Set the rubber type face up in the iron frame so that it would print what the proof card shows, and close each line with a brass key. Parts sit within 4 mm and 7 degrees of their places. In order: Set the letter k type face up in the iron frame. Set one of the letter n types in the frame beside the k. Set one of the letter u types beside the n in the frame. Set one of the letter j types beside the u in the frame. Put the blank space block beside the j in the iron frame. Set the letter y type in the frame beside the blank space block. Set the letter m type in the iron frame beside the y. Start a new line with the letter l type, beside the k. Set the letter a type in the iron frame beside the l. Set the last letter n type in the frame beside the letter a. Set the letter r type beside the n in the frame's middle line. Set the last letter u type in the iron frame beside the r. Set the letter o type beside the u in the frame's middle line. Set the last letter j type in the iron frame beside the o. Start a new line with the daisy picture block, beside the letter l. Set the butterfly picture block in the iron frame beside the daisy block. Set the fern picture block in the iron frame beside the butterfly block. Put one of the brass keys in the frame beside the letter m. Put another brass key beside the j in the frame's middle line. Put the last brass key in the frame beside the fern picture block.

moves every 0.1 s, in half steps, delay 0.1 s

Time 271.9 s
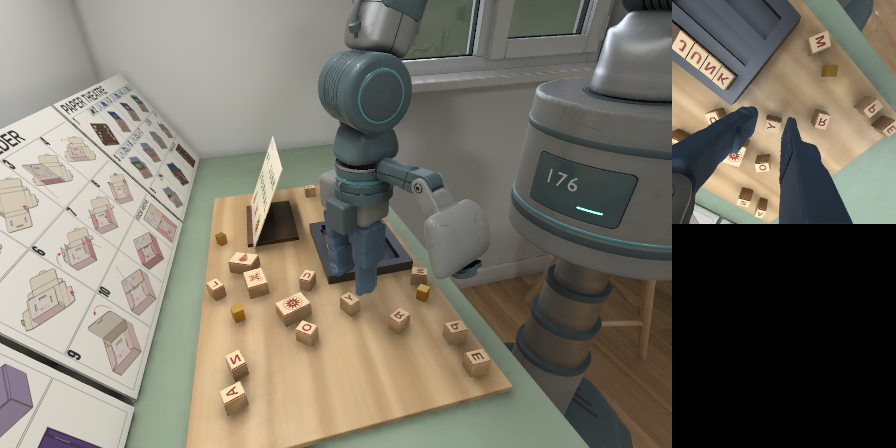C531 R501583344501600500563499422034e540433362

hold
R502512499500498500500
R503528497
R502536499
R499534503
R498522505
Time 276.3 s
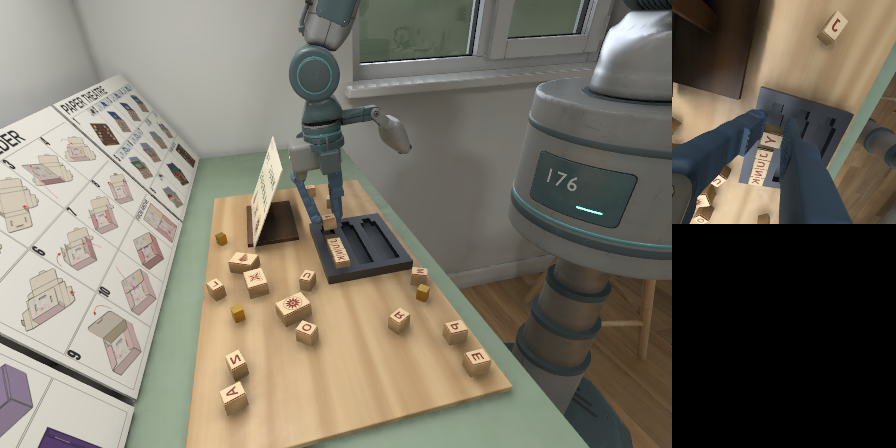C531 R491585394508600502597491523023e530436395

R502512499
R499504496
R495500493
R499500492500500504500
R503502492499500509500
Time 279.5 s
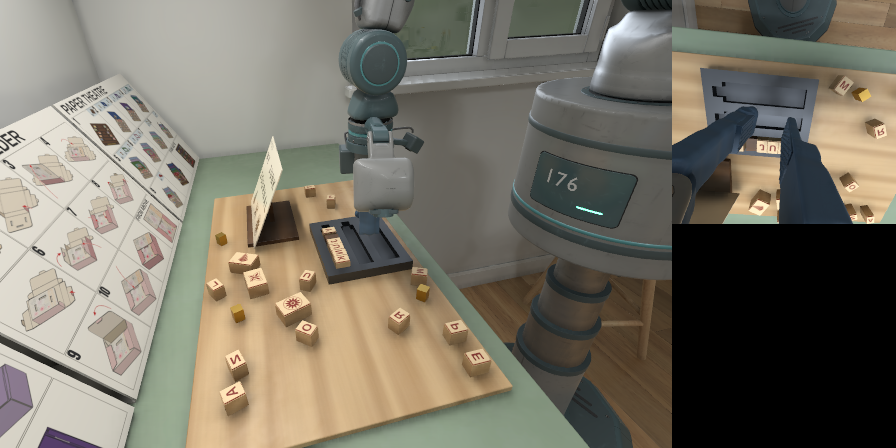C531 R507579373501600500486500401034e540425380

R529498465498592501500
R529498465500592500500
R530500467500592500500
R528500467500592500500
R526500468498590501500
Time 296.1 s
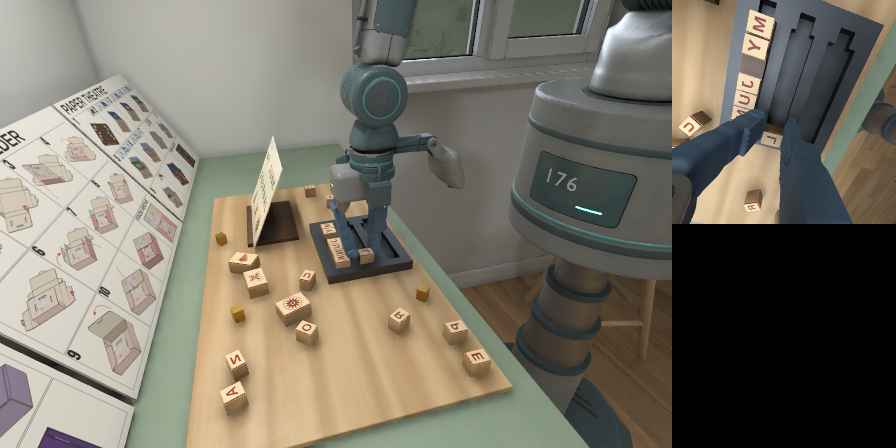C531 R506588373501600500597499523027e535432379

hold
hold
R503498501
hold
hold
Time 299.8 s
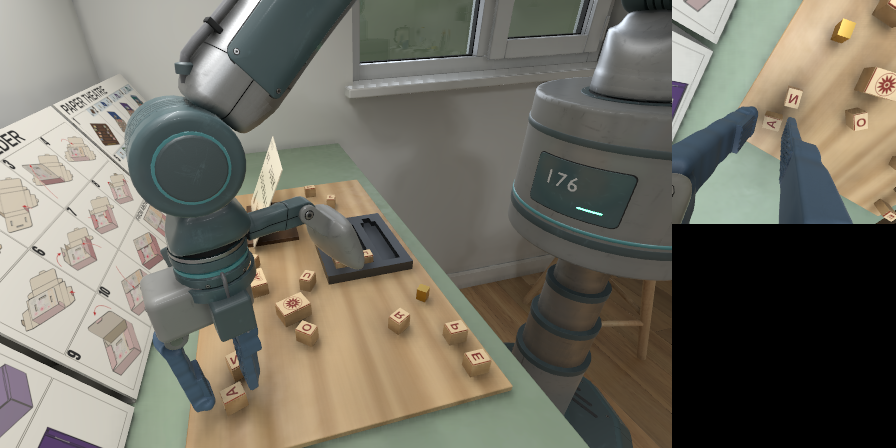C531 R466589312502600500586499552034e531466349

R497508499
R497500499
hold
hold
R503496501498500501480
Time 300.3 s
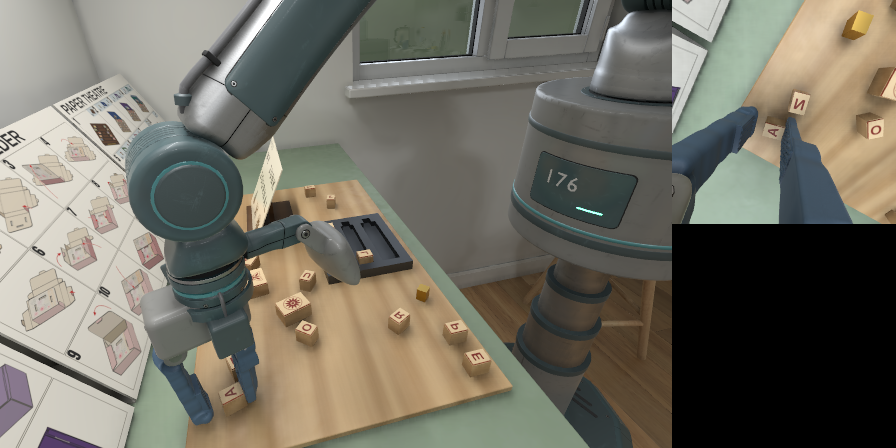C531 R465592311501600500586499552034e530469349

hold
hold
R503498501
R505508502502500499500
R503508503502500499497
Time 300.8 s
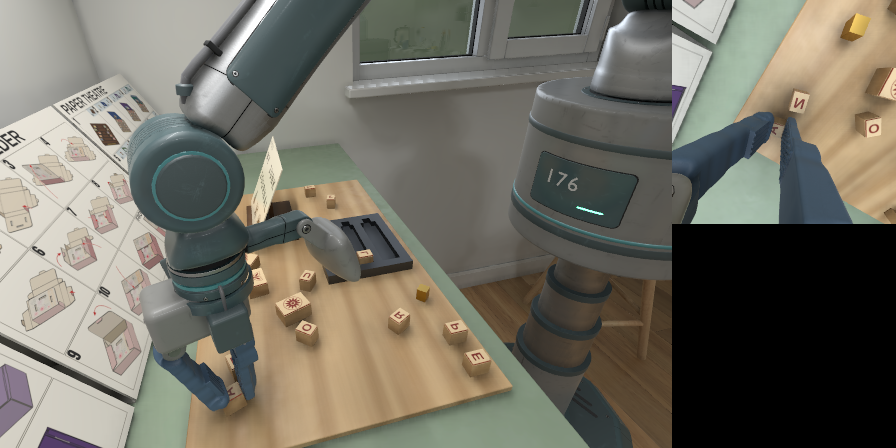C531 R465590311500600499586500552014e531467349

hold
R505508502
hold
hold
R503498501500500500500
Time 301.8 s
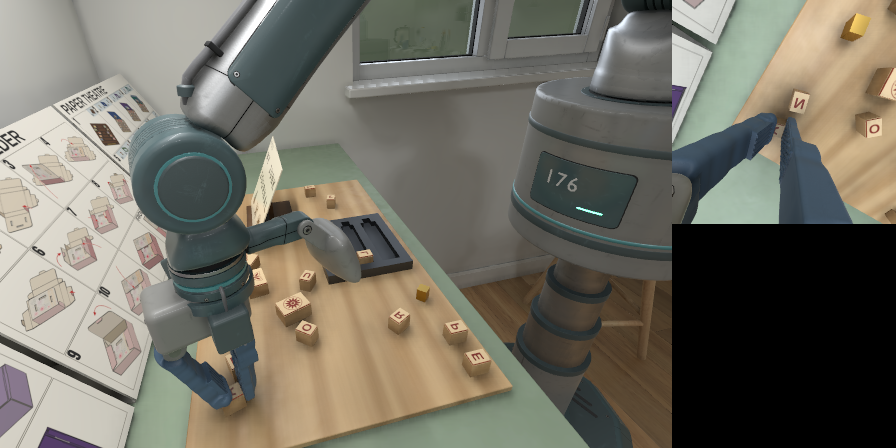C531 R465590311500600499586500552011e531467349

hold
hold
hold
R503498501500500500526
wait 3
R503502501500500500500
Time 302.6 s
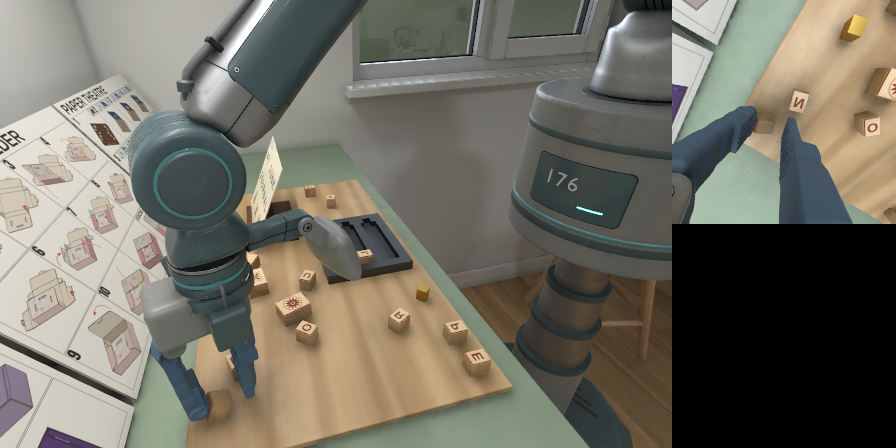C531 R465590311500600499586500552038e531467349

hold
R505494502
R509496505502500499500
R511486506
R508468503
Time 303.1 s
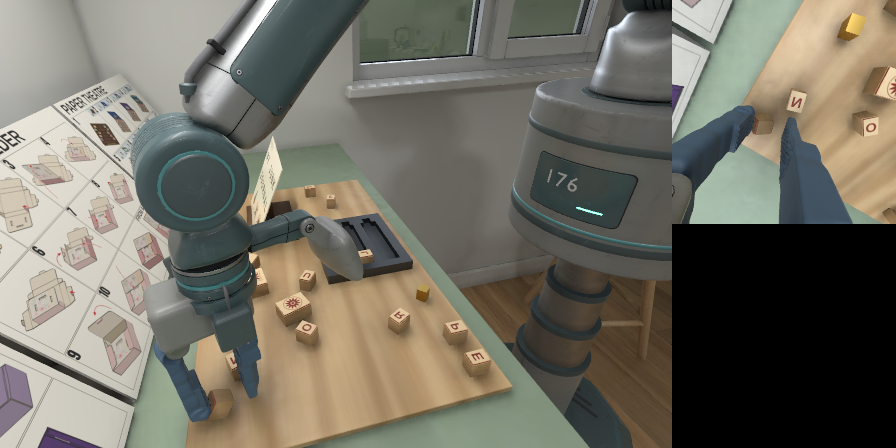C531 R466589312501600500586500552037e531465349

R504458500
R503466501
R503482501
hold
hold
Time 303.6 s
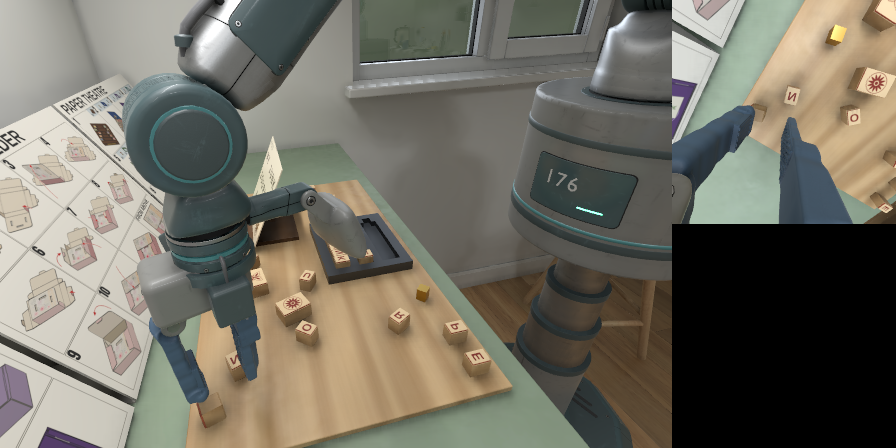C531 R466583312501600500586500552037e532460350

R503496501
hold
hold
hold
R503476501500500500533
R504452499
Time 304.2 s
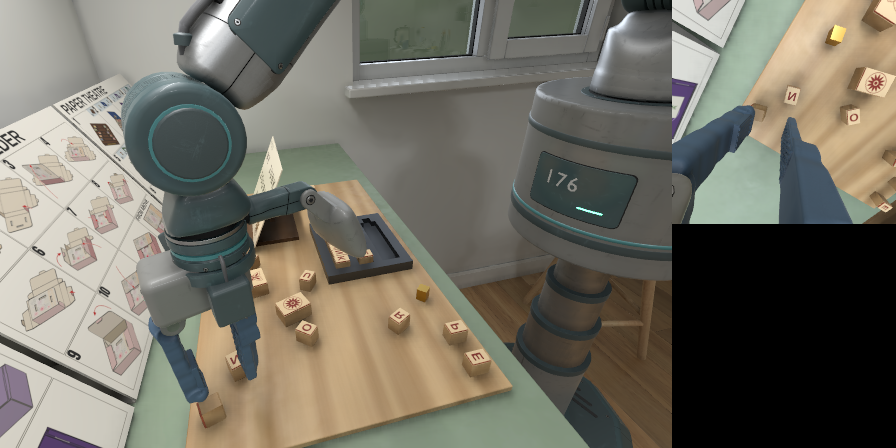C531 R466581312501600500586499552037e533459350

R507428495
R511424489
R515450479
R519488473
R514506481
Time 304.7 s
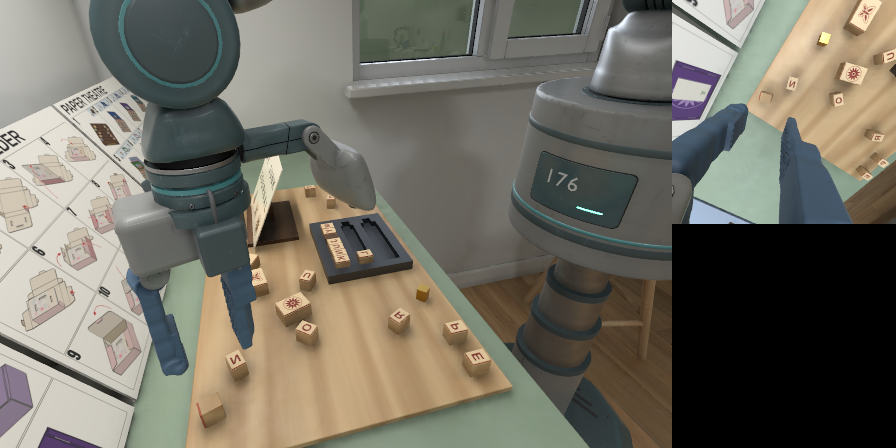C531 R469568308500600500586500552068e537450349

R506504493
hold
hold
hold
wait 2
R498494501500518500460
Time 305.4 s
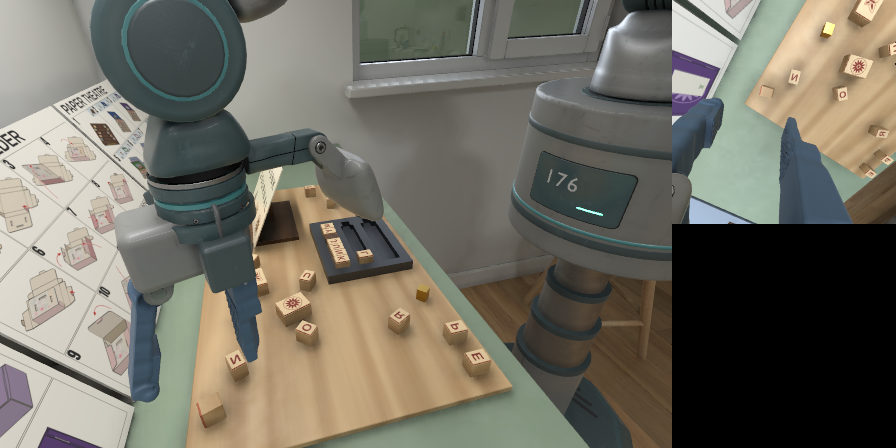C531 R469569307501600500586500552070e537451348

R493492499499540498500
R487492494499560498500
R483496494500574500500
R478500494500584500500
R475504493500590500500
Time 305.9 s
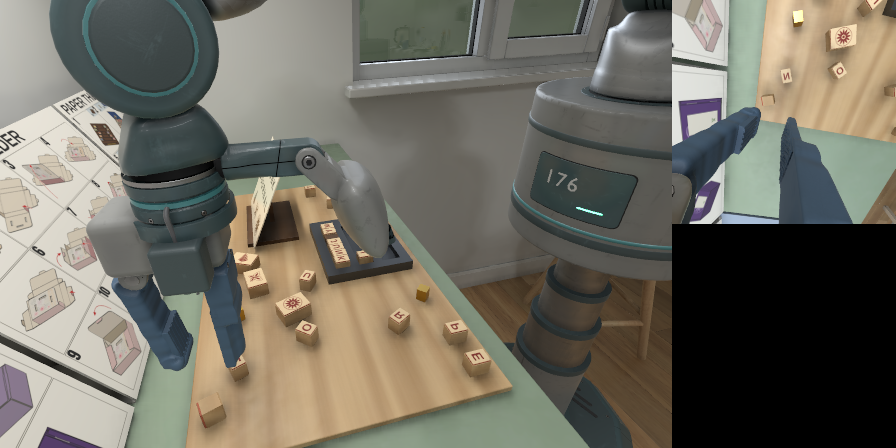C531 R465568305501600500600499495030e535455348

R473510491500590500500
R474518493500590500500
R476530494500588500500
R481542495498580501500
R488548496498556501500
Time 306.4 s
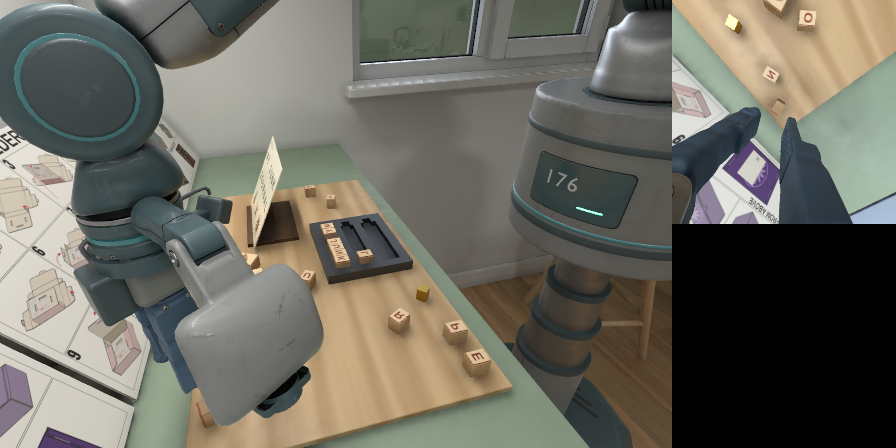C531 R458576303502600500564499423030e531470347

R493544499499532503500
R498528501499514503500
R503510501
hold
R503496501500500500500
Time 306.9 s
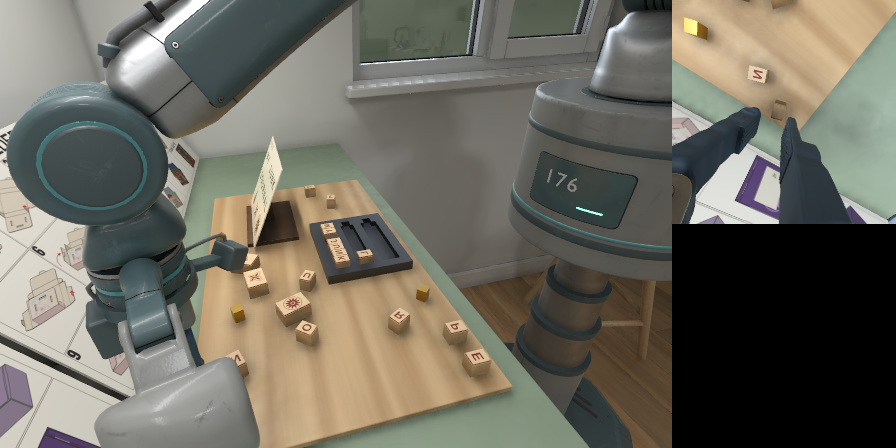C531 R457583303501600500552499414030e530476347

hold
hold
hold
R507506501
R509516501500498500500
R507530501
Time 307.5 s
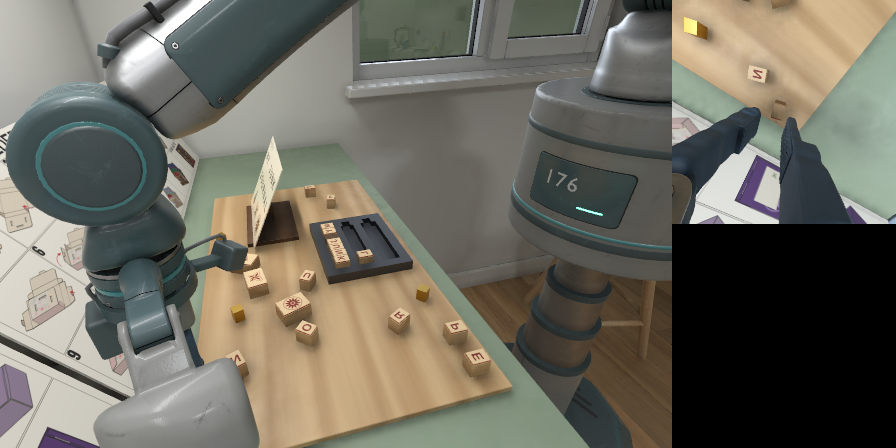C531 R457584302501600500552499414030e530477346

R504538500
R503534501
R501522502
R500510506
R500504511
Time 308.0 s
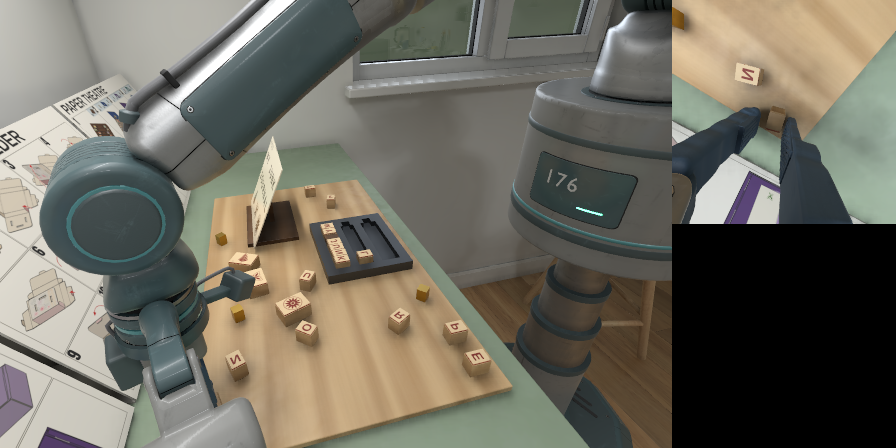C531 R457592302502600500552499415030e530485346

hold
R501498504
R503498501500500500478
hold
hold
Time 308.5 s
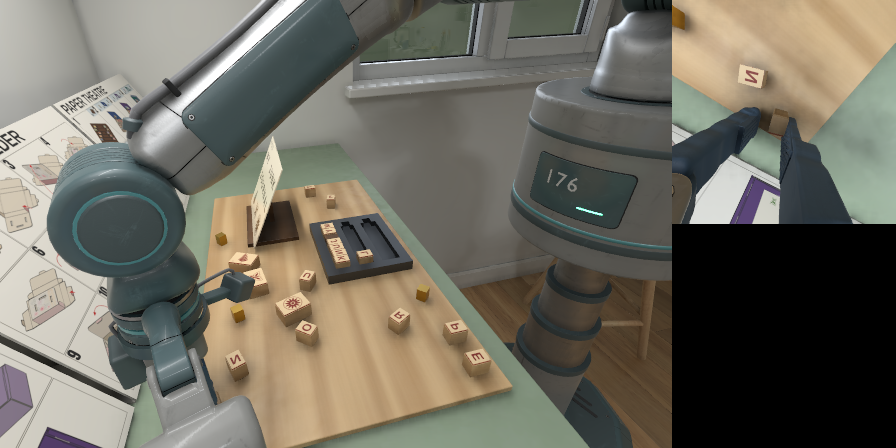C531 R456593303502600500552499415021e530485347

hold
hold
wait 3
R505496502
hold
R503496503
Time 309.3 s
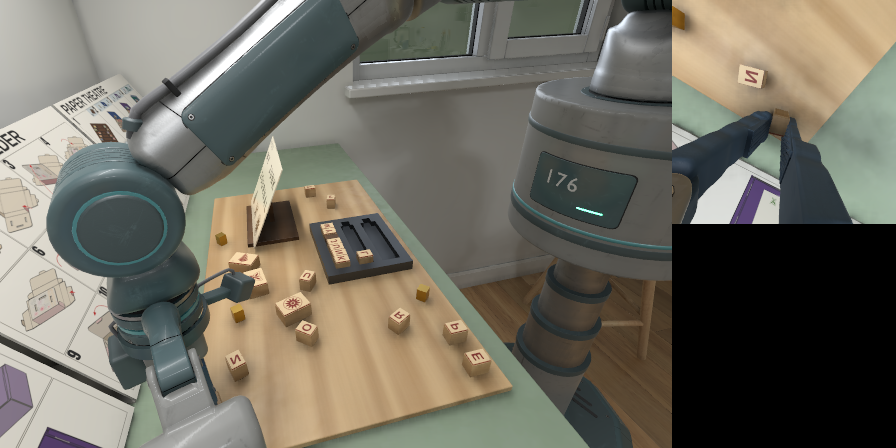C531 R457593303502600500552499415017e530484347

hold
hold
R504474500
R506448504500502500500
R513422512500516500500
R527416526500534500500
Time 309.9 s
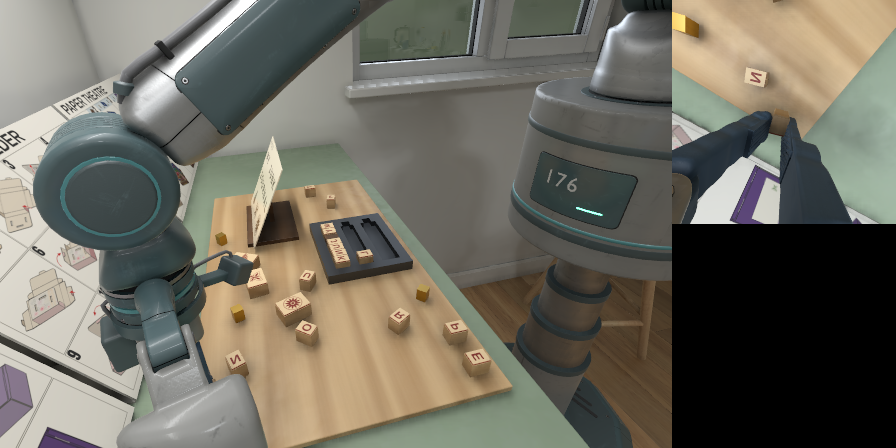C531 R458584304501600500548499412017e530474347

R548428545500558500500
R567452566501576497500
R577474575501584497500
R579490578502586499500
R581500580502584499500
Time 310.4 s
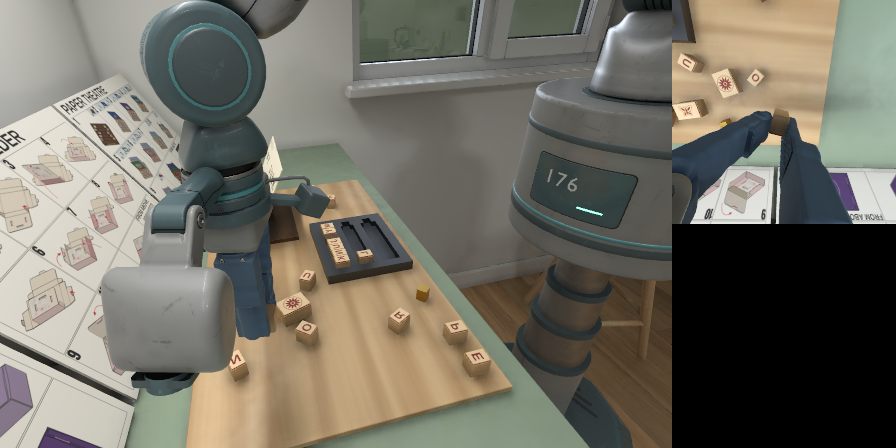C531 R474572321500600499481499402017e537443355

R581504578501584497500
R575506574501582497500
R567508566502576499500
R549508547502560499500
R532508530502544499500
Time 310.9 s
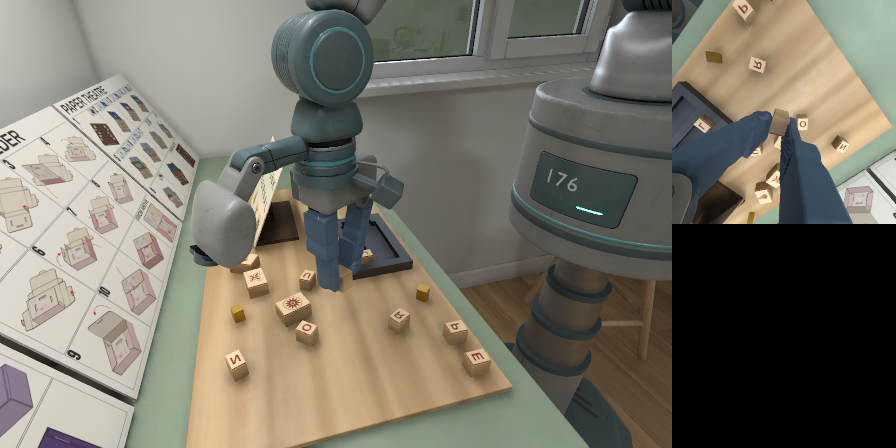C531 R493575339500600499421500439017e542431362

R517506515502524499500
R507502506503506501500
R504498505516500509500
R500498506531500518500
R500502504540500525500
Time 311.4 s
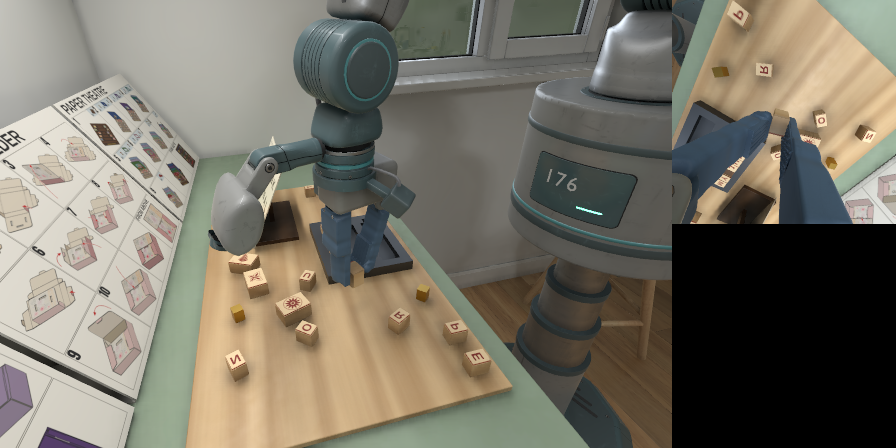C531 R494576342495599511415501448017e544430359

R498506505543498526500
R495506504541498527500
R496506506541500527500
R496508506541500527500
R496514506541500527500
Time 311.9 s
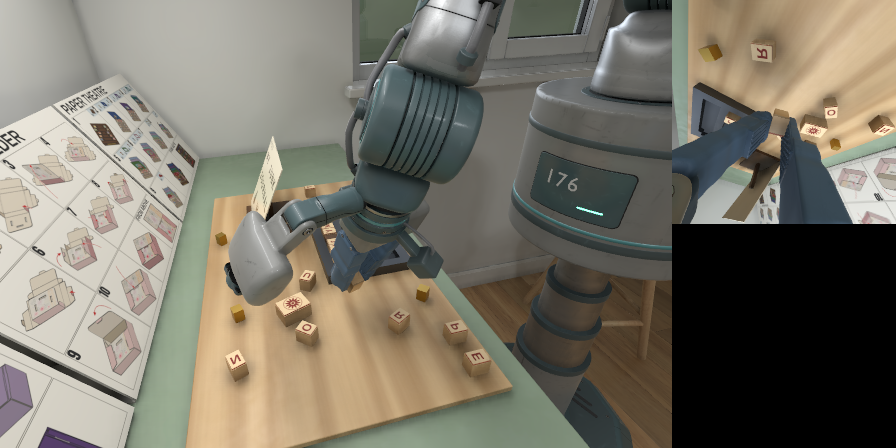C531 R493578344473585546415501448017e547440343

R496520506541498527500
R496524506541498527500
R498522505540498525500
R500520504539500523500
R500518504526500516500
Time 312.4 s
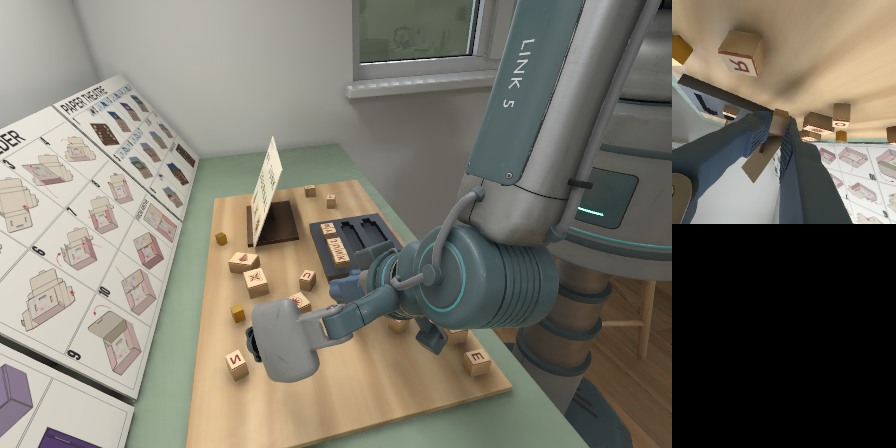C531 R492584345457555572415501448017e549462327

R501516504
R501512502
R501508502
hold
hold
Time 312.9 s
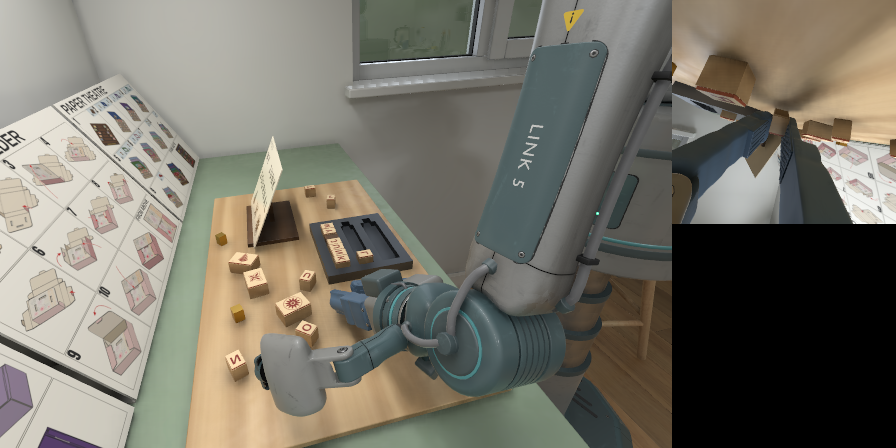C531 R492588345455550574415501448017e549468326

hold
hold
hold
R499500503
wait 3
R501496502500500500515
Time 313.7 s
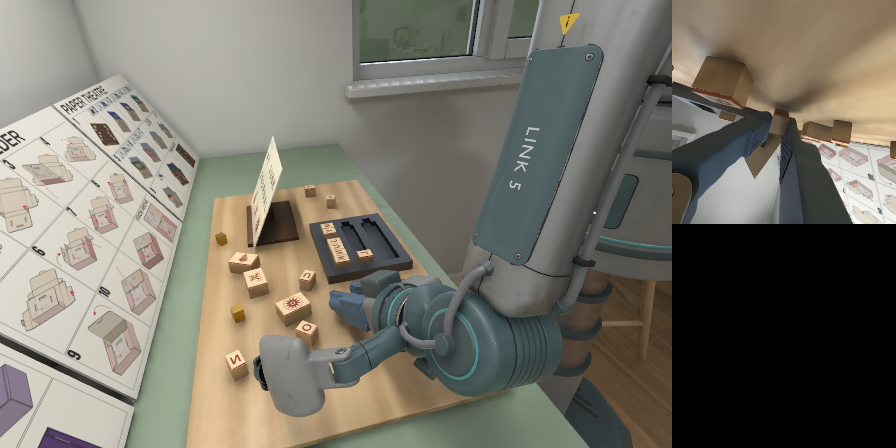C531 R492588345455550574415501448017e548468326

hold
R501498502
hold
R499498503
R496498500
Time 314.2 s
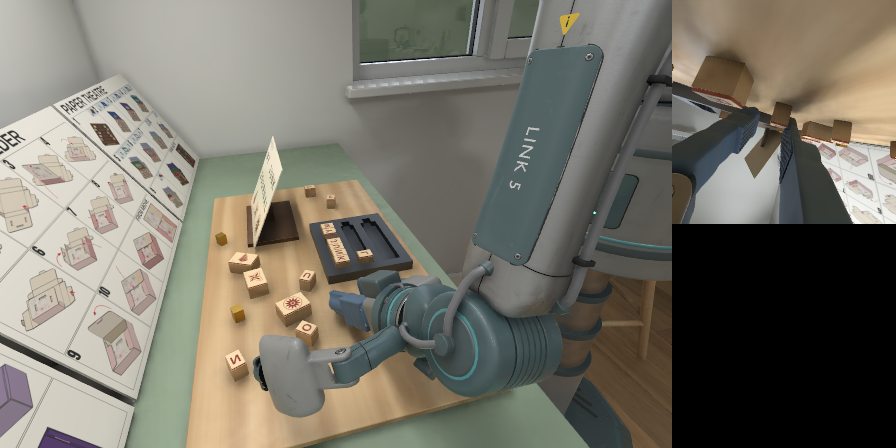C531 R492588345455550574415501448032e548468326

hold
R498498501
R500498500
hold
hold
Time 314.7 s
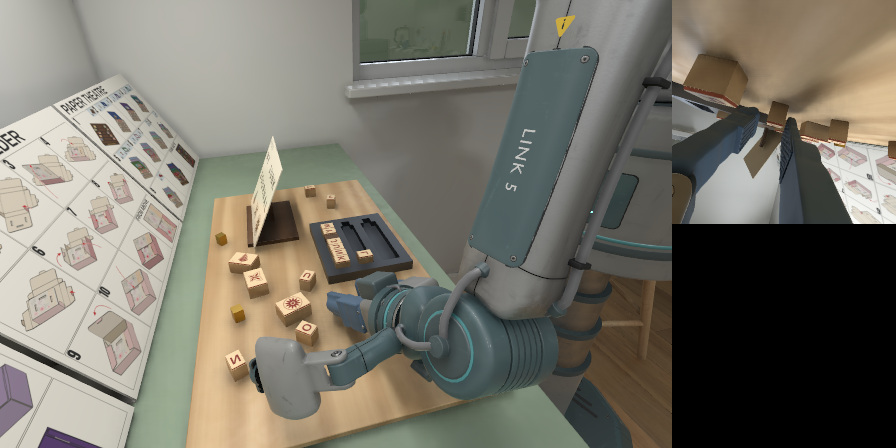C531 R491588344455550574415501448032e548469326

R508482493
R513466484
R517448478
R512440482494500496500
R500450504466500479500
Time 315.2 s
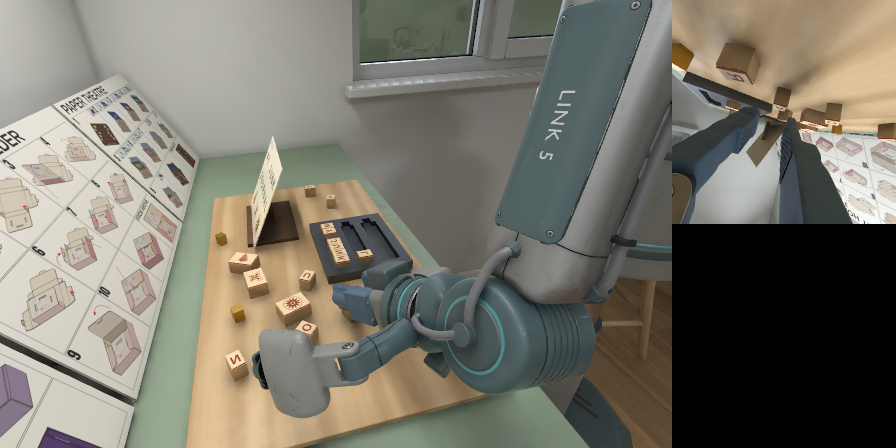C531 R494579340455552573415501447032e552460325

R487468527437502461500
R491480525425502452500
R501488504423500453500
R506492489432500460500
R502492488444502467500
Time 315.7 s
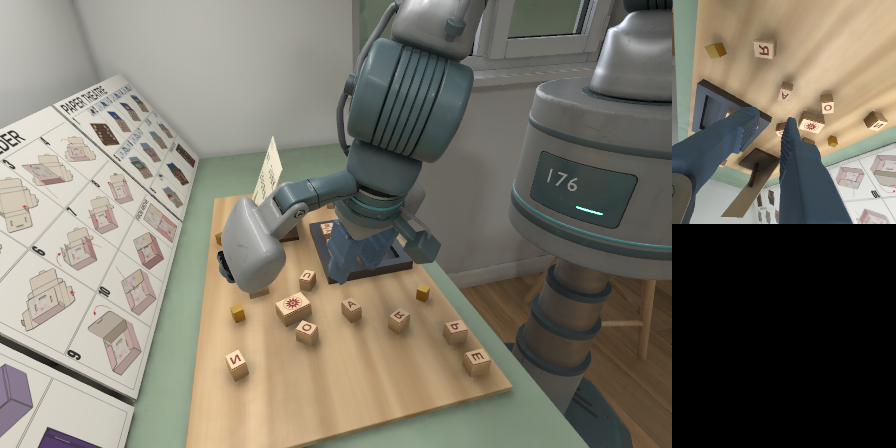C531 R493574342485595526415501447032e546431352

R503494492449502469500
R502494495461500479500
R501494497481500490500
hold
R502498499497500499500
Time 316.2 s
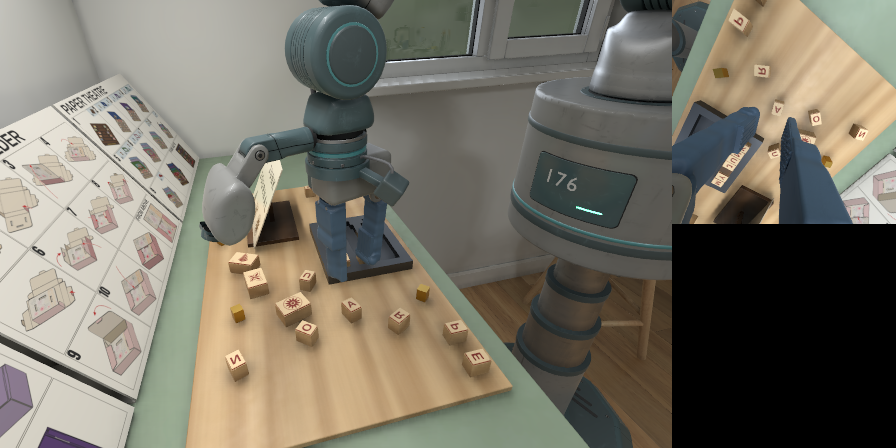C531 R493573340501600500415501448032e542429363

hold
hold
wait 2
R502498499
R504498499
R504498499
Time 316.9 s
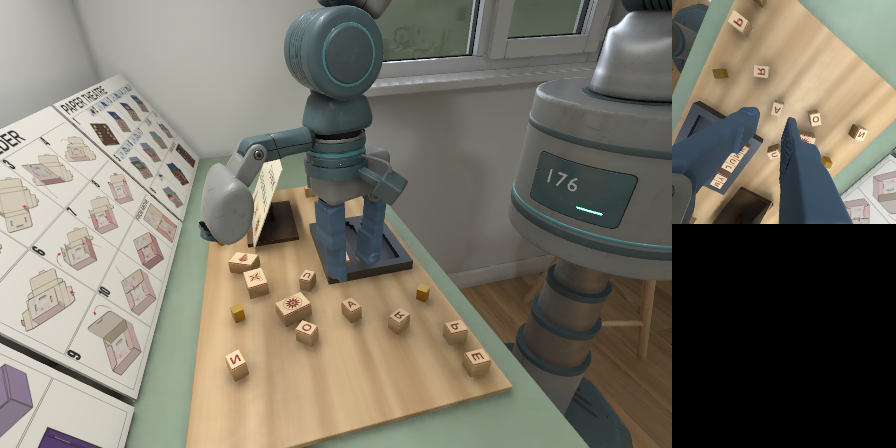C531 R493573340501600500415501447032e542429363

hold
hold
R504494500500482500503
R506492500501460502500
R511492500501440502500
R515496500500426500500
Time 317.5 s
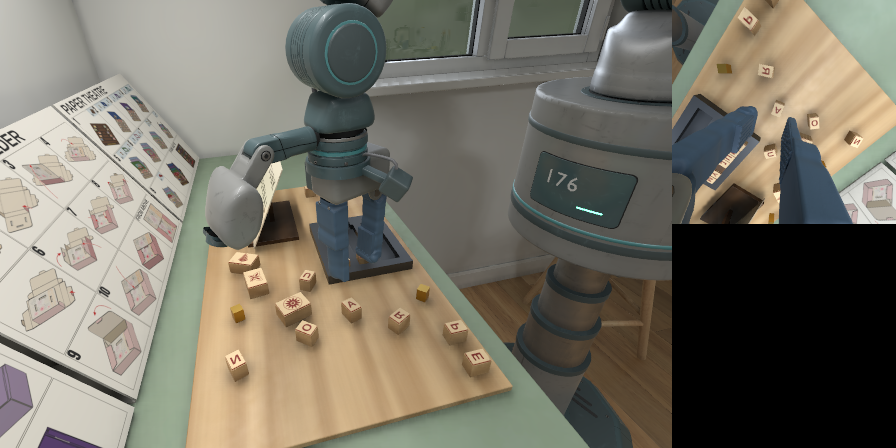C531 R494573340501600500427500431035e543428363

R517498500500418500500
R517502500500414500500
R520506501500412500500
R520512501500412500500
R517518500500414500500
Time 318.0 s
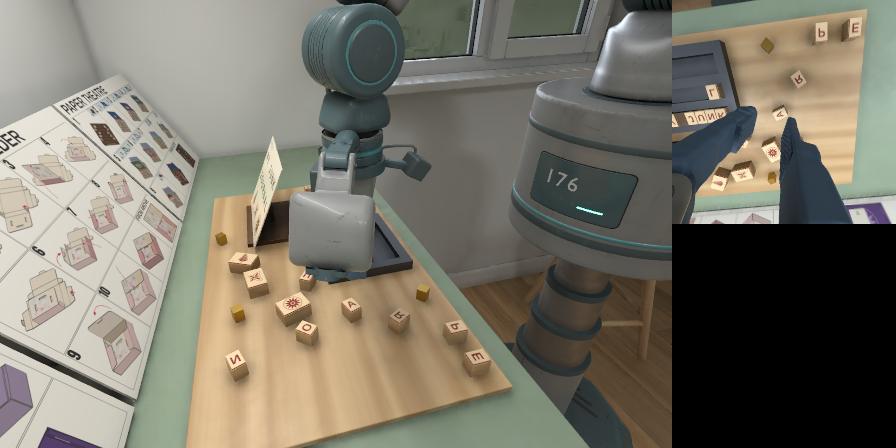C531 R499574340501600500499500400035e544428362

R515526500500420500500
R513534501500440500500
R509534501500462500500
R504522500500482500500
R502508499
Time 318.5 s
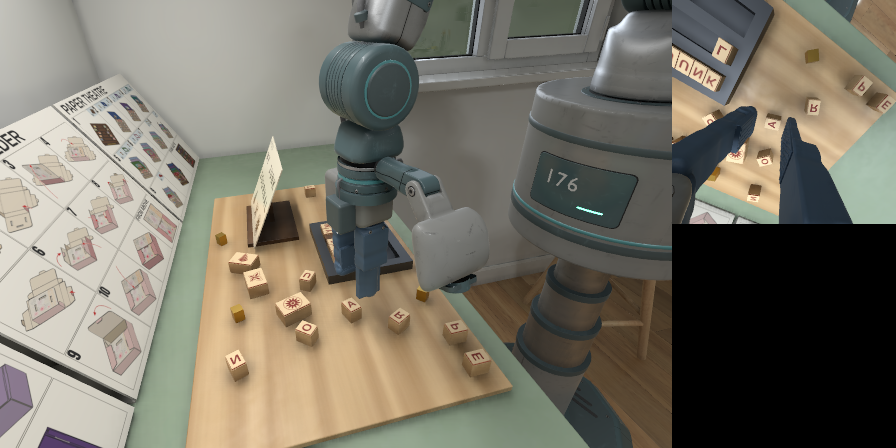C531 R501582340501600500553500415035e541433360

R503500501500500500500
hold
hold
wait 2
R502512499
R500528500500502500500
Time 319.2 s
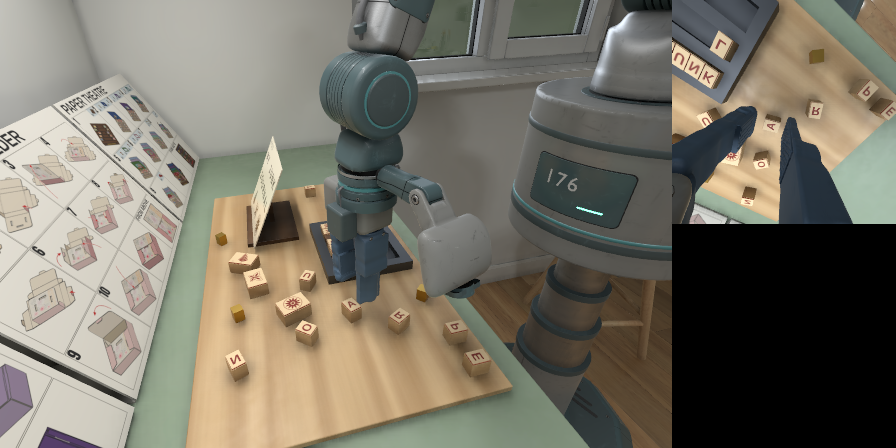C531 R501583340501600500553500415035e540434360

R498536501
R499534503
R498522505
R499510507
hold
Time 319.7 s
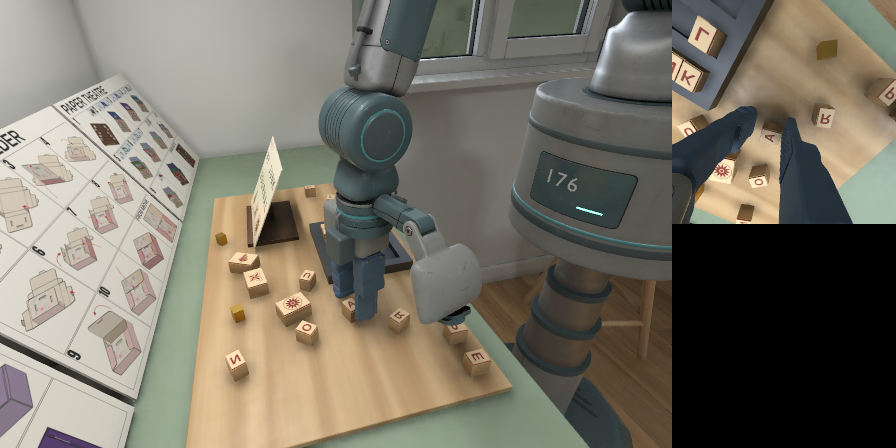C531 R501591341501600500552500415035e537440359

hold
R503498501500500500479
hold
hold
hold
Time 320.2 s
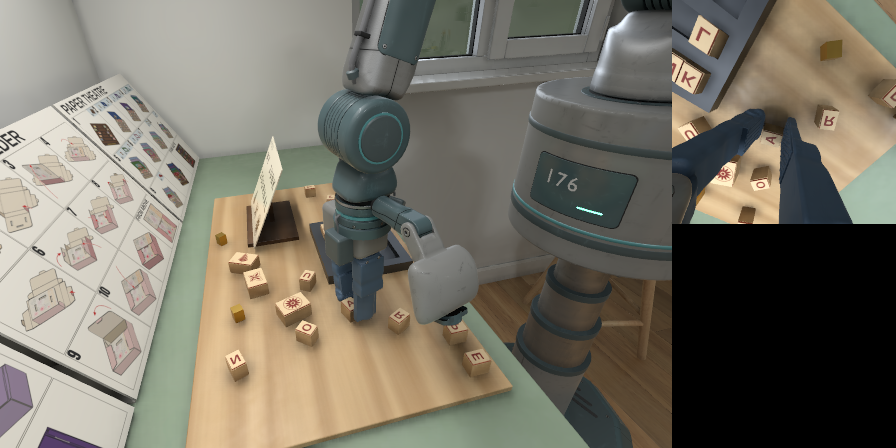C531 R501592341501600500552499415023e537440359

hold
hold
R502476499
R501454504500496500500
R505444524497474499500
R508450546497450497500
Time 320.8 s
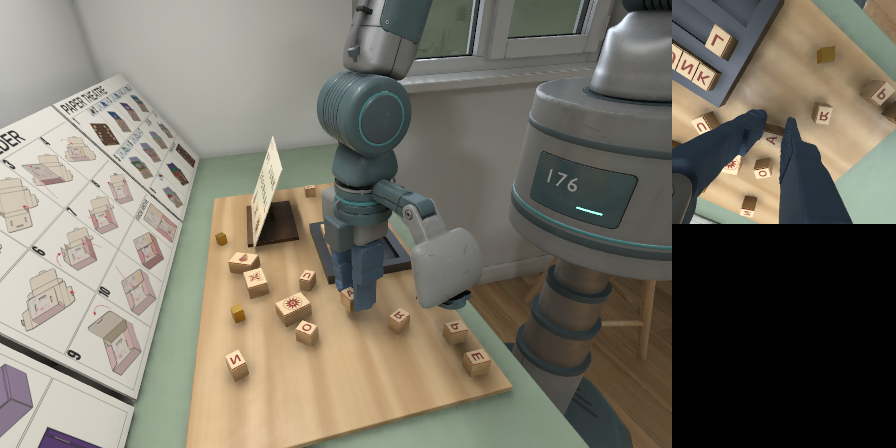C531 R501584343501600499560499420023e539434362

R509468572496434495500
R511486586497426493500
R511496592497420493500
R513500592499420492500
R513504587501424493500
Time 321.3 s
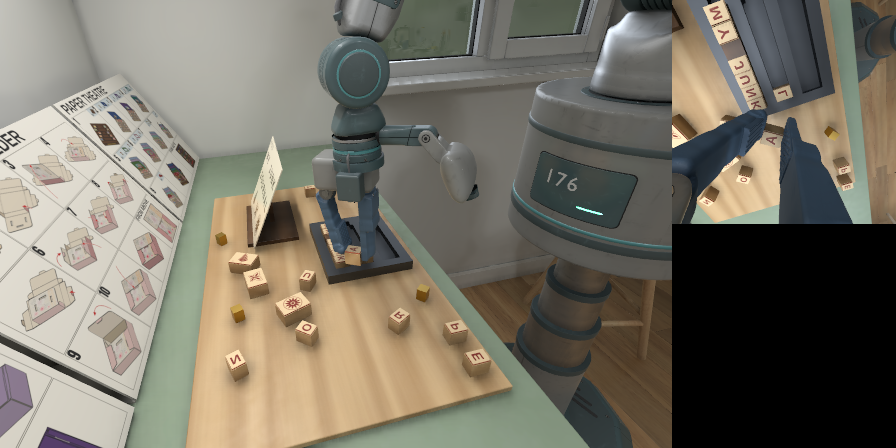C531 R503580365509600497597491477023e538429377

R512506579501428493500
R509508559502442495500
R507508538503458497500
R505506517504478499500
R504502505
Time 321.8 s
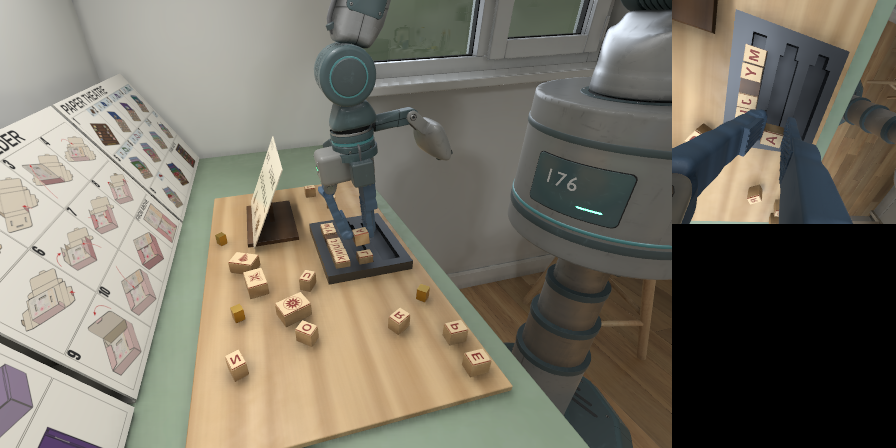C531 R505582379513599502596487523023e535431384

hold
hold
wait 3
R502510499
R502522499
R501522497
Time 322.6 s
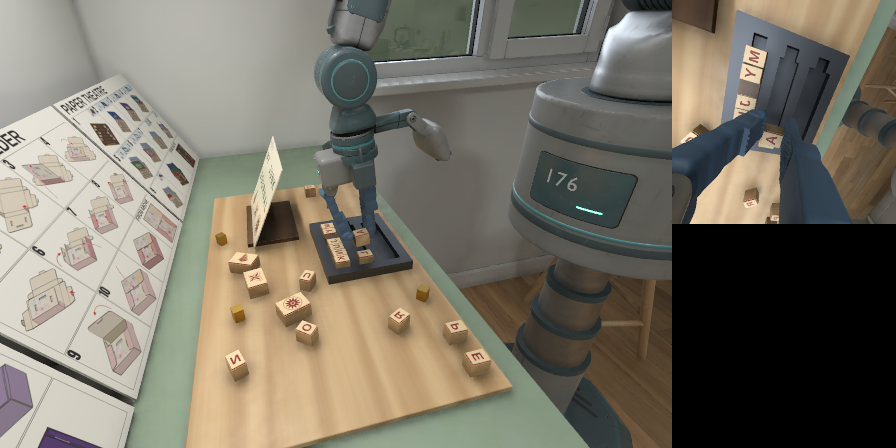C531 R505584379513599503596486522023e533433383

R501514497
R499504496
R496500495499500503500
R499502492499500507500
R503504492496498512500
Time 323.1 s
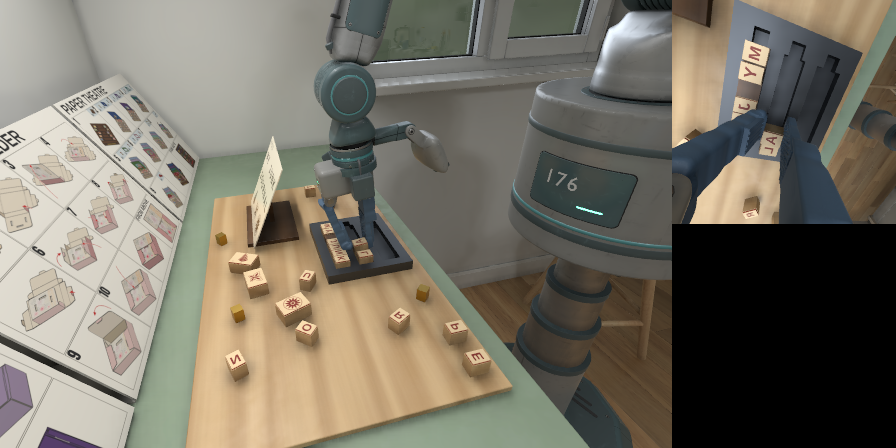C531 R504587378512599503597488522023e533434383

R504504490495498515500
R507502491497500514500
R507500495499500509500
R506498500499500503500
hold
